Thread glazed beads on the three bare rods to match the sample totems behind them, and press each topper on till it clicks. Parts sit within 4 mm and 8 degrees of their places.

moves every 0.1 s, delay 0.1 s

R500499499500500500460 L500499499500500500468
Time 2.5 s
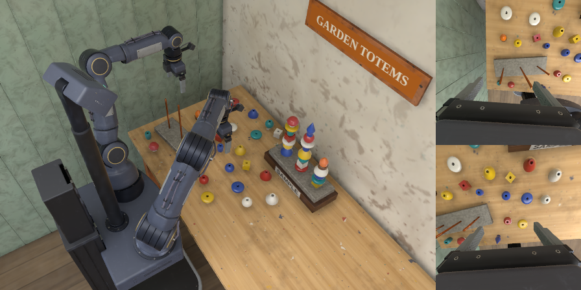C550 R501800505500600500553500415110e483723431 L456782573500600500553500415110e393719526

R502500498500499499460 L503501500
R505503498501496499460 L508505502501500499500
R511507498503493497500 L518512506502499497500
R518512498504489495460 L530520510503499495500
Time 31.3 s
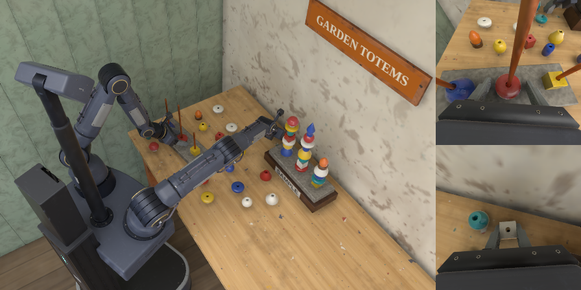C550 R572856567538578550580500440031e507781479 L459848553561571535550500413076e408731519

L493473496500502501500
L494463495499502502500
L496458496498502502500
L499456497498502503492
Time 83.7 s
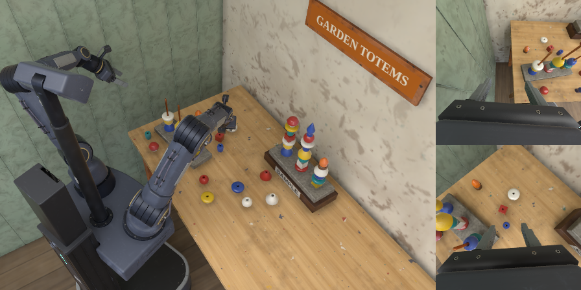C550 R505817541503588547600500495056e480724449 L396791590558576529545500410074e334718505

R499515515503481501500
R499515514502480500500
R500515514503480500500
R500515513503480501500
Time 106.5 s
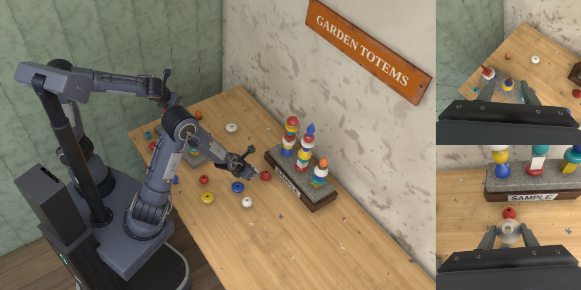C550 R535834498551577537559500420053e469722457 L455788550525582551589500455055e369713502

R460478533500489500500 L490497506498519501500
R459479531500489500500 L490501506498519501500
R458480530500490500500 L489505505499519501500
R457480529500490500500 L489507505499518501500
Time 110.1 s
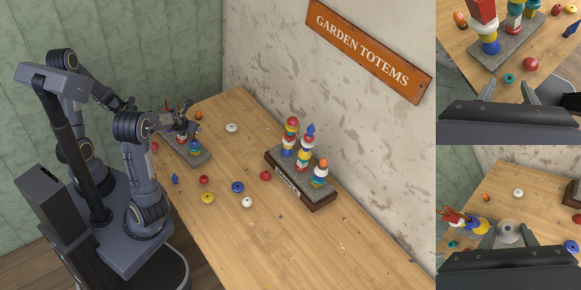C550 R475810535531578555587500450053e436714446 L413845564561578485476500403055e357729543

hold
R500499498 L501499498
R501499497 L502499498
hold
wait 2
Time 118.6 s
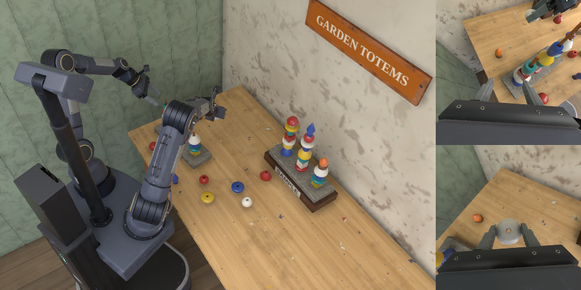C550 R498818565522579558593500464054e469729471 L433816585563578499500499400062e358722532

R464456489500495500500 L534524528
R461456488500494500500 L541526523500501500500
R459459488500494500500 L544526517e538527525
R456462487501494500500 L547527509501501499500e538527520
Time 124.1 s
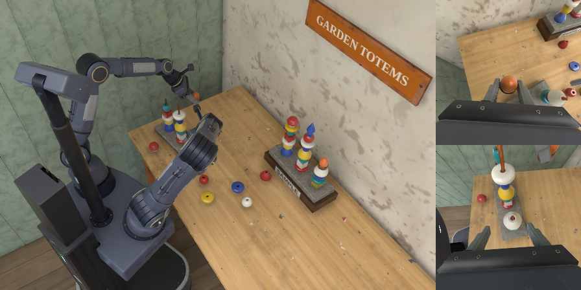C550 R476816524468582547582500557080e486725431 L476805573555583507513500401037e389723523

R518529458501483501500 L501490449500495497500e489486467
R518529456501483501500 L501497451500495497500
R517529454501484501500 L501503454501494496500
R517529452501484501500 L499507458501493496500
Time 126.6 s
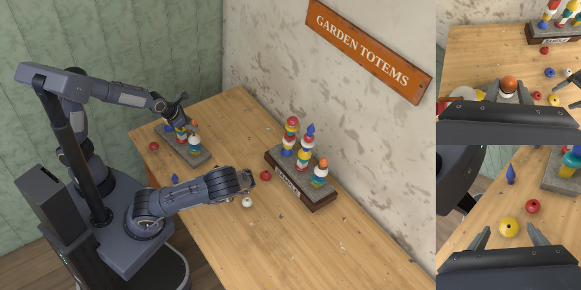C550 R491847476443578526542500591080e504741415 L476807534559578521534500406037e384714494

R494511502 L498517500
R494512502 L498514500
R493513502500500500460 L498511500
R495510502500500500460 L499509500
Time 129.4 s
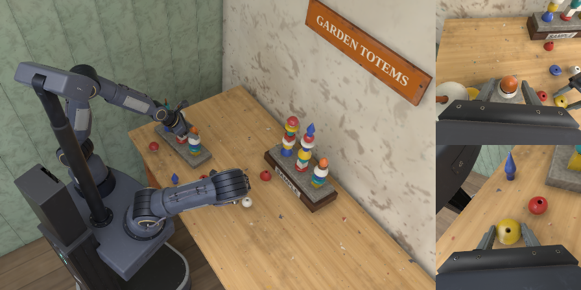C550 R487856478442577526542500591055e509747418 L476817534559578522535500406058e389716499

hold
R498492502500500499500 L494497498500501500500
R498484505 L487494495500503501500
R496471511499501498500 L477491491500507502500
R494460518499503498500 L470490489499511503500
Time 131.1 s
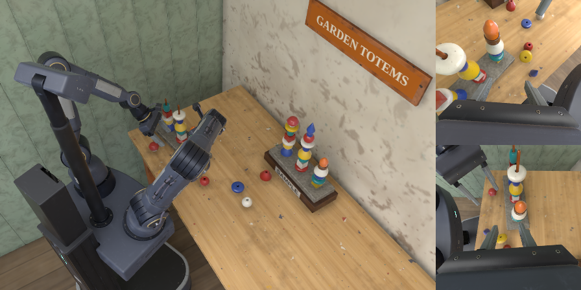C550 R476803516466584541578500563045e480722422 L444820528554583487476500403072e360716518

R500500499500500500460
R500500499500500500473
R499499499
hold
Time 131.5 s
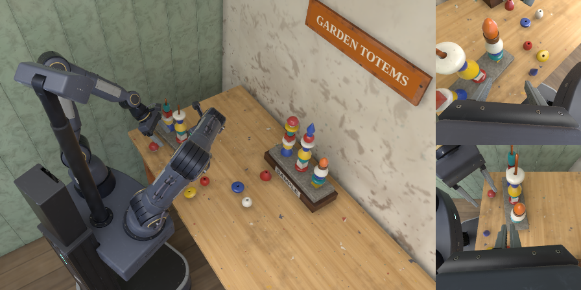C550 R476803517466584542578500562000e480722422 L444820528554583486475500403072e360716518

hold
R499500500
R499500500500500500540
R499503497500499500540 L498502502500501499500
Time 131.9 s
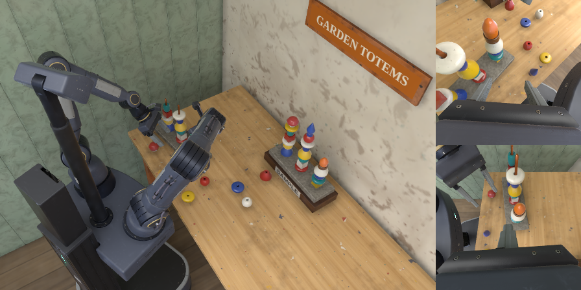C550 R476803517466584542578500562000e480722422 L444820528554583486476500403072e360716518

R499508494500498500540 L495506506
R498518487501495500540 L490513512500502498500
R497529480501491500540 L485519517500503499500
R496538472501486501540 L479523520500503499500
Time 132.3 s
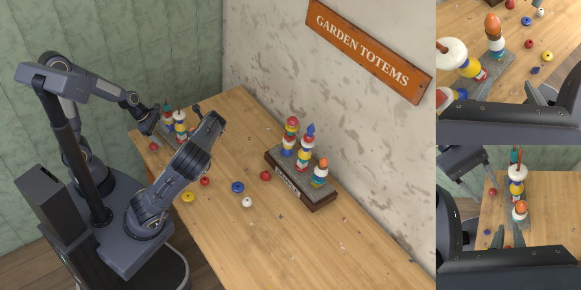C550 R476806514464584541576500565025e481722422 L442823531555583485474500403072e360717521

R496541468501483502540 L477523521500503500500
R495543463502482502500 L474523520499503499500
R495543460502481503500 L474522519499503498500
R494541458502482503500 L474521517500503497500
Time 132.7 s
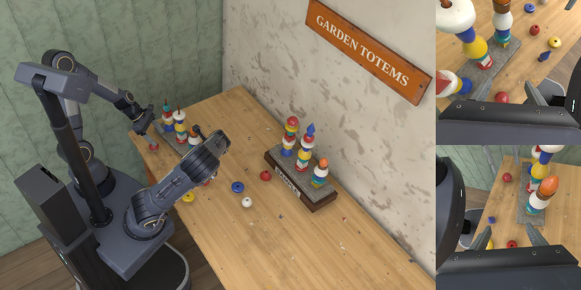C550 R474823502454582534560500580079e488727422 L433833539555582482470500405072e359721530

R494539457502483503500 L476520515500503497500
R494534461501485503500 L481516510499502496500
R494528466501488502500 L486511505499501497500
R495521473500492501500 L491506502499500498500
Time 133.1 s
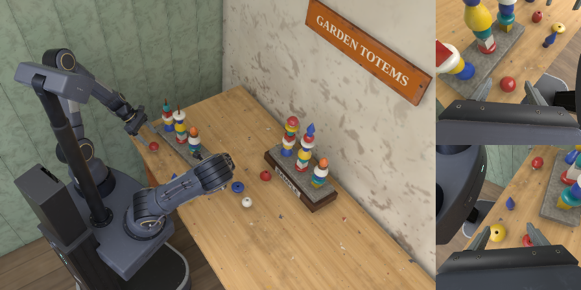C550 R472840485443579524539500592079e498735420 L424841545558579479466500406072e356726539

R497513481500496501500
R498506491 L499500499
R499502496
hold
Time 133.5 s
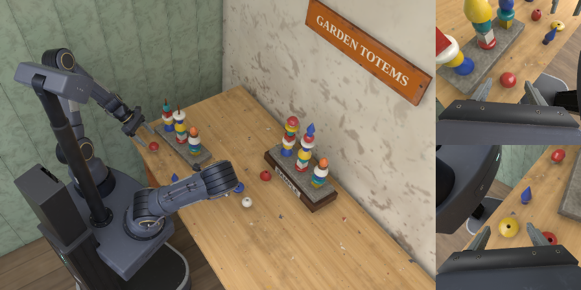C550 R471846477440577520532500595079e501738418 L422842546559578478466500406072e355728541

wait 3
R500500499 L500500499
hold
R500500499
hold
hold
R497506501
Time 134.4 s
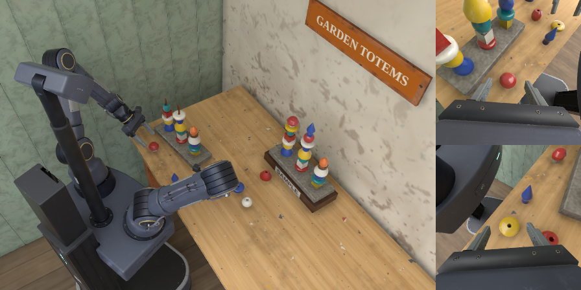C550 R471846476440577520532500595079e501738418 L422843546559578478466500406072e355728541

R495512503
R494513503
R494511502
R493512501
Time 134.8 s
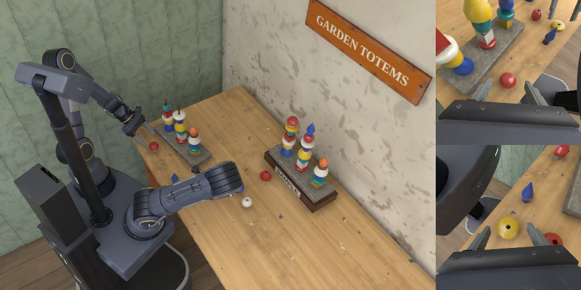C550 R469851478440577520532500595079e504741420 L422843546559578478466500406072e355728541

R493512501500500499460
R495510501500500499460
R497506500500500500460
R498502500500500500500
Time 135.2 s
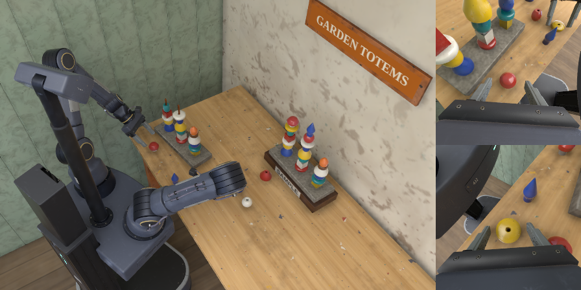C550 R467855478440578520532500595079e508745422 L422843546559578478466500406072e355728541

R499500500500500500460
R500499499500500500460
R500500499500500500490
R499500499500500500490
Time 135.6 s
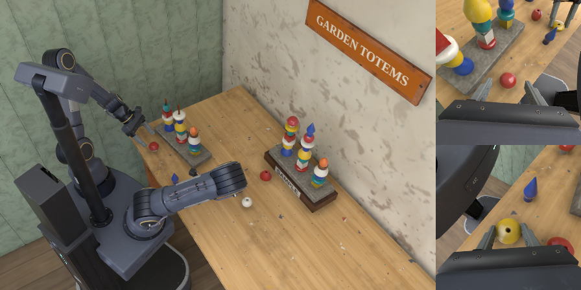C550 R467856478440578520532500595055e508746423 L422843546559578478466500406072e355728541

R499499500500500500490
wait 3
R498493502500500499500
R496485505500500498500
R492473512500501498500
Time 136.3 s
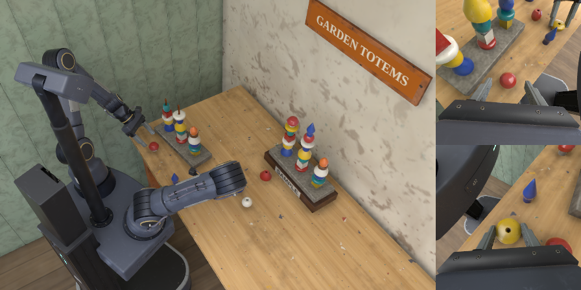C550 R467854479441578520532500595055e508745423 L422843546559578478466500406072e355728541

R488463519499503498500
R485457526499505497500
R483457531499508497500
R482458535499511497500
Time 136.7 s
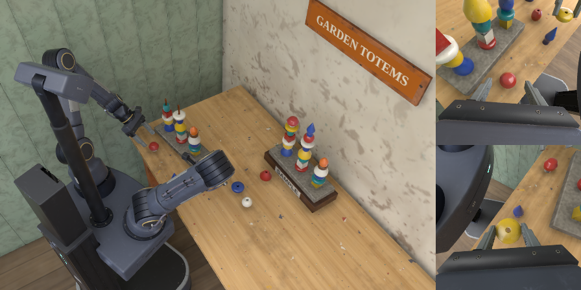C550 R462839488445581521537500593055e498734424 L422843546559578478466500406072e355728541

R481460538499512498500
R482463539499514498500
R483467538499515498500
R484470537500515499500
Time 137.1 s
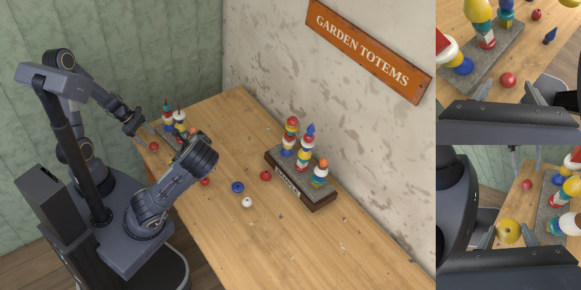C550 R455823504453584529553500585055e486725426 L422843546559578478466500406072e355728541

R485473536500515499500
R487475535500515500500
R488478533500515500500
R490480533500516500500
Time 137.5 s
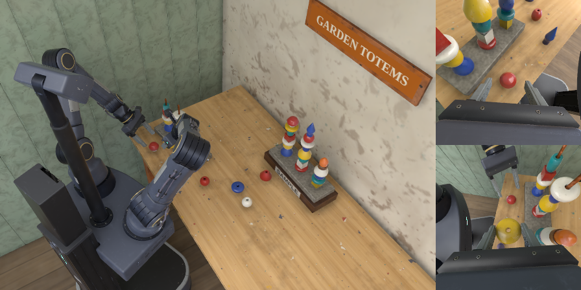C550 R449812519461584537570500571055e481722430 L422843546559578478466500406072e355728541

R490481532500516499500
R491482532500516500500
R491482533501516500500
R493484533501517500500
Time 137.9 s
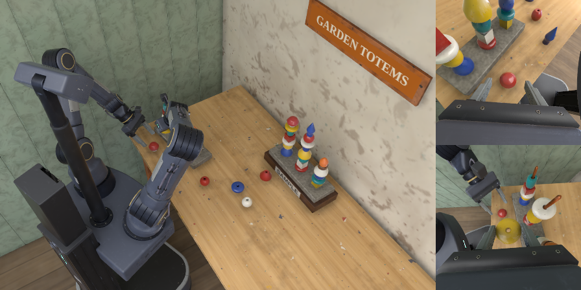C550 R445805533471585545584500554055e476720437 L422843546559578478466500406072e355728541

R493484533501518500500
R494486531501518501500
R495487531502519501500
R496488532502520500500
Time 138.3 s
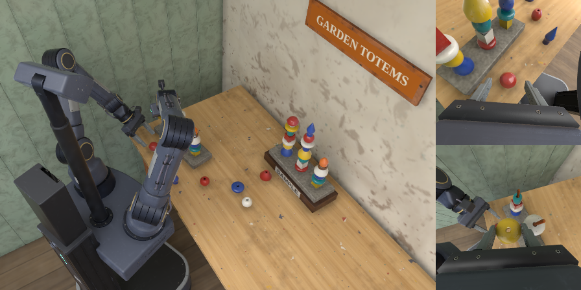C550 R442799547483584551595500531055e470719445 L422843546559578478466500406072e355728541

R497489531502520500500
R499492529503519500500
R500493529504520500500
R501495526504520500500
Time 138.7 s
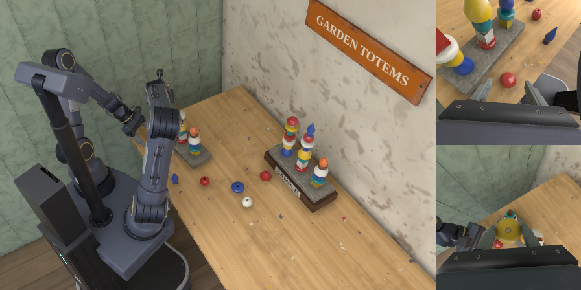C550 R441796560498582557600500503055e459718454 L422843546559578478466500406072e355728541

R502497524504519500500
R503500521504518499500
R503503518503517499500
R502504512503513499500
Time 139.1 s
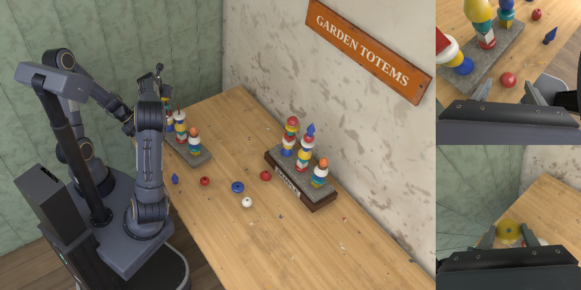C550 R442795570514579559597500477055e448719463 L422843546559578478466500406072e355728541

R501504506502509500500
R501501501502504500500
hold
R500499498
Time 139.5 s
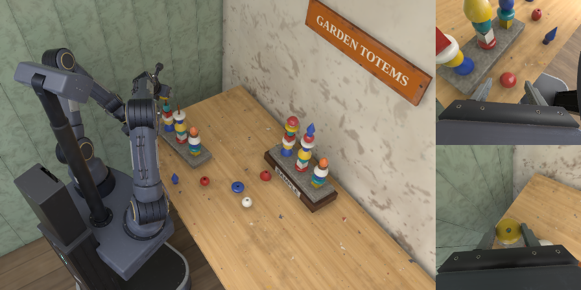C550 R442797573521578559594500466055e441721467 L422843546559578478466500406072e355728541

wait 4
R500500497
hold
hold
hold
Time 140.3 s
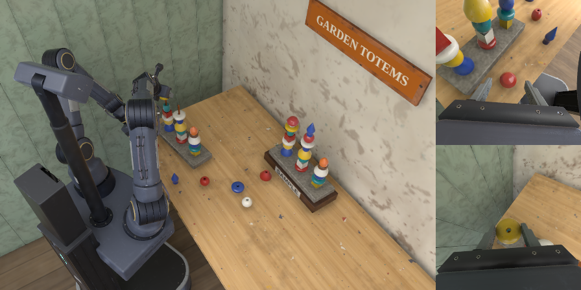C550 R442797573521578559594500466055e440721466 L422843546559578478466500406072e355728541

R501505498
R501511498
R500514498
R500513498
R500512498
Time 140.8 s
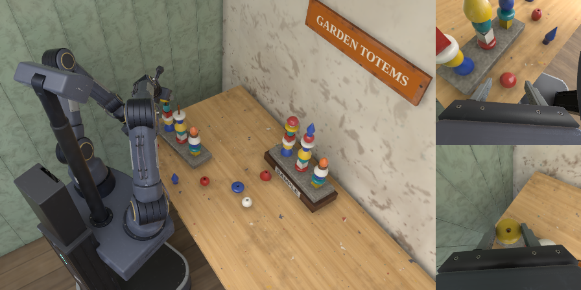C550 R442801573521578559594500466055e440721467 L422843546559578478466500406072e355728541

R500511498499500500500
R500512498
R500513498500500500521
R500511498500500500500
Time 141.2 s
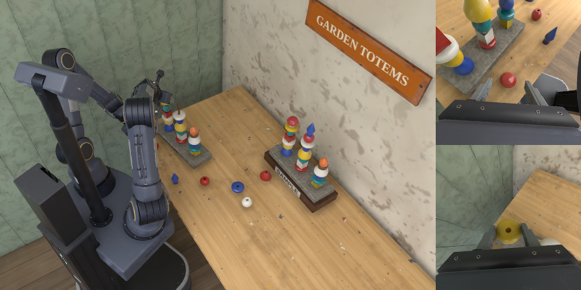C550 R442806573521578559594500466055e438722470 L422843546559578478466500406072e355728541

R500505498
hold
hold
hold
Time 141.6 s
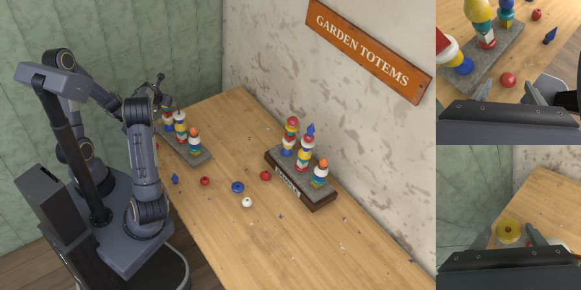C550 R442809572521578559594500466076e437723471 L422843546559578478466500406072e355728541

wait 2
R498495495
R496489489501501500500
R494482481501503500500
R493477475501505499500
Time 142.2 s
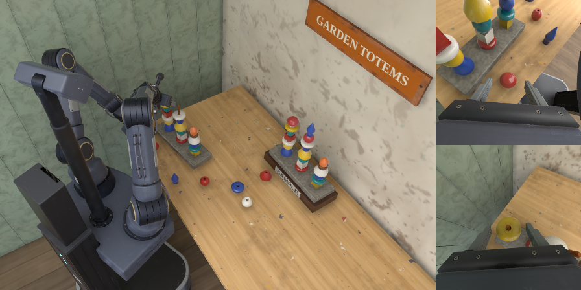C550 R442807571522578559594500466076e437722469 L422843546559578478466500406072e355728541

R494479470501508499500
R497484468501511499492
R502492466500515500500
R506498465500518500500
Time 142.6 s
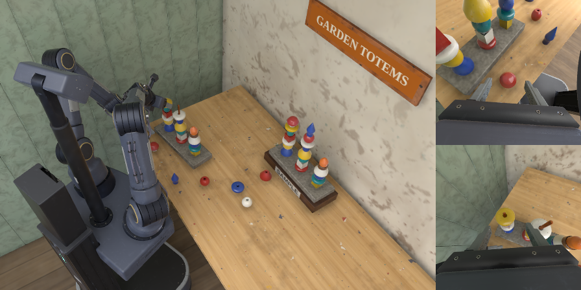C550 R439799560529577558590500456076e433717457 L422843546559578478466500406072e355728541

R510504464500519500500
R513508465499519500500
R516513466499519500500
R517516466499519500500
